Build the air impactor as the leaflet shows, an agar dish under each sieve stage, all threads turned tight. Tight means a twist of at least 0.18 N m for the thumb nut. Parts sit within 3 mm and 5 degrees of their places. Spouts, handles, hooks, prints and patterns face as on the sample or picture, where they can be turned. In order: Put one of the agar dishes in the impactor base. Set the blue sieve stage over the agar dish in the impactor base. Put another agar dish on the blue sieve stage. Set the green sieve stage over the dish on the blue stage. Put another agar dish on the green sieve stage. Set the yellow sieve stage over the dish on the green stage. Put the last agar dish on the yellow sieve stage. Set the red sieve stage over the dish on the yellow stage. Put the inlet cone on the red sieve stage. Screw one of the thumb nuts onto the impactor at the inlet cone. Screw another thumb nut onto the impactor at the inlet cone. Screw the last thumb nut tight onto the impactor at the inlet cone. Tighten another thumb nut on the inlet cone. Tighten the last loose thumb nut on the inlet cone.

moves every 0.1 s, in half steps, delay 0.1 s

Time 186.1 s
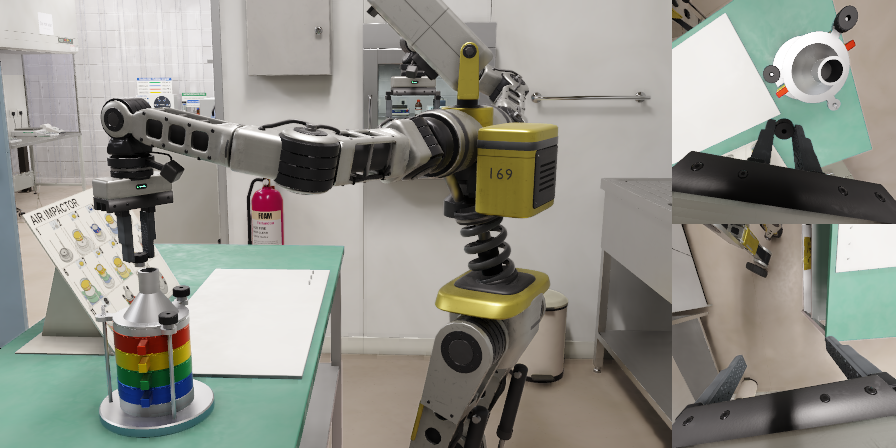C512 R553534702500600500400500494110e617511709 L422569506501600500436501423024e490530489

L469500438499462502500
L469502440500462500500
L476508451500466500500
L482512462499474502500
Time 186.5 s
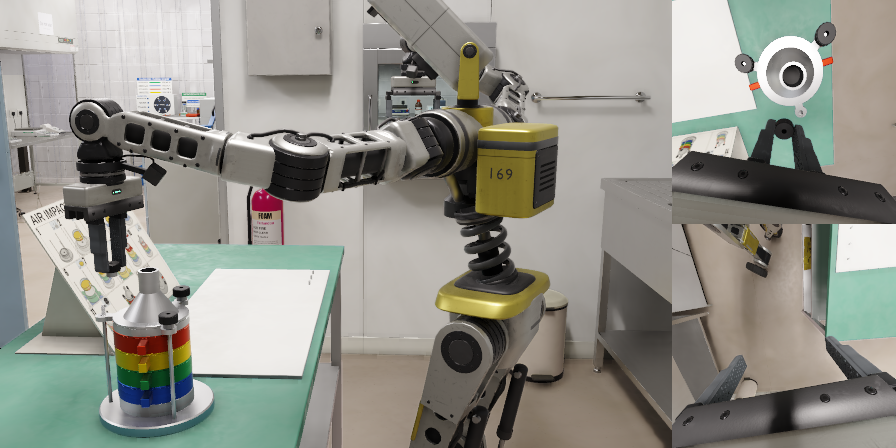C512 R553534702500600500400500494110e617511709 L416570493501600501460501408024e485533493

L489508478499486502500
hold
hold
L500500500
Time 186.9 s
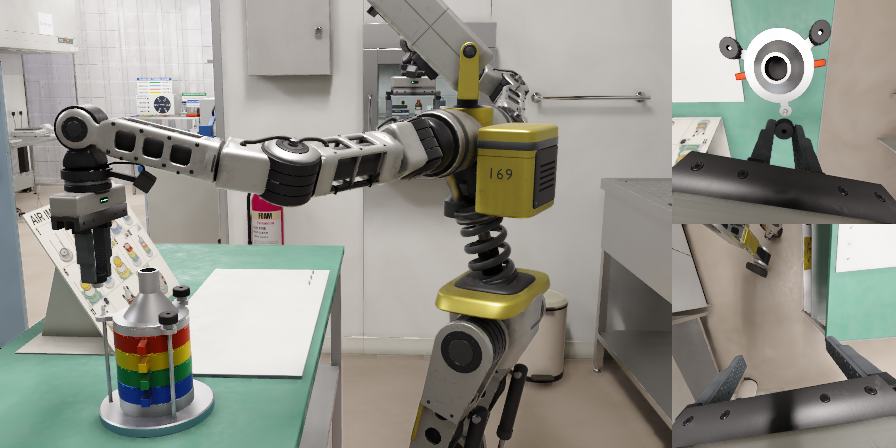C512 R553534702500600500400500494110e617511709 L414571489500600500469500405024e484534494

hold
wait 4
L504514498
L510528498
L510530498
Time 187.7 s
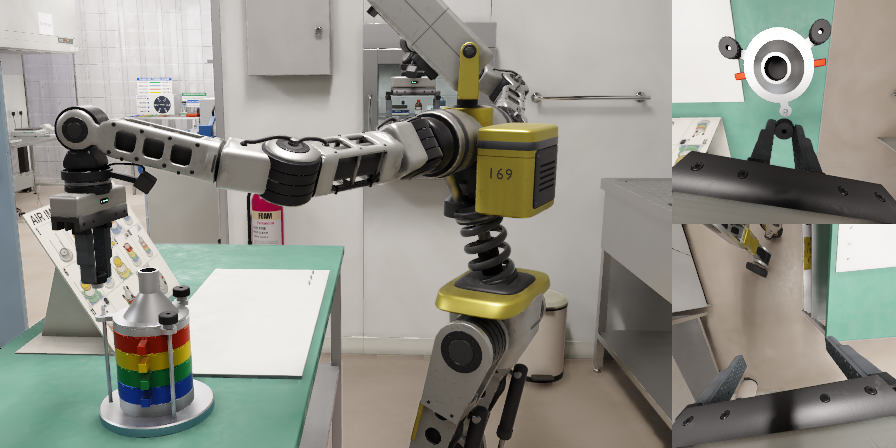C512 R553534702500600500400500494110e617511710 L414573489500600500469500405024e486533492

L505524497
L501520498
L500518500
L500516500
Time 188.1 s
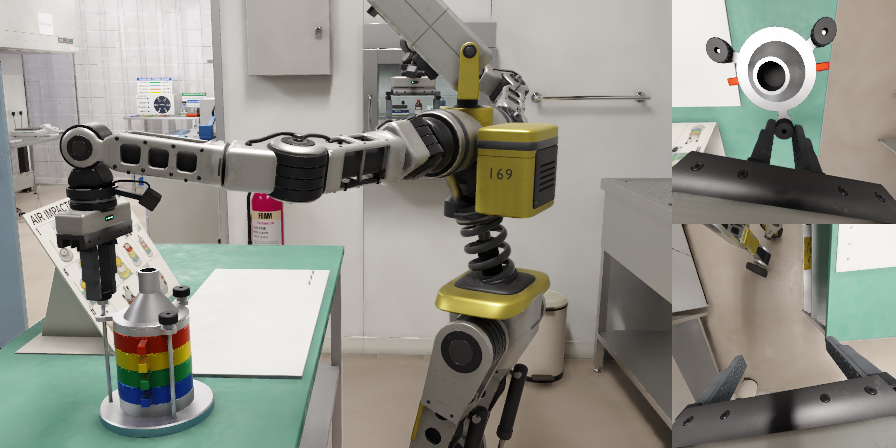C512 R553534702500600500400500494110e617511710 L415579488500600500469500405024e487533491

L500516500
L500510500
hold
hold
